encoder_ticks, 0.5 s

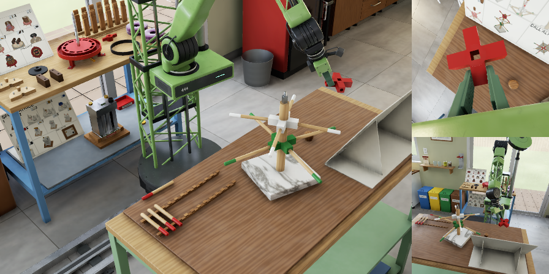R joints -7 28 110 44 36 -82, 808 193 1034, 19 43 -88, 82 -56 -10, 23. Torso joints 588. Base. Camera 1888 -1117 1972, -67 46 -58, 58 81 -4
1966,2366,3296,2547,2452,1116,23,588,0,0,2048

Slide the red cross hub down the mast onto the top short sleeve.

2038,2321,3228,2349,2448,1481,0,588,0,0,2048
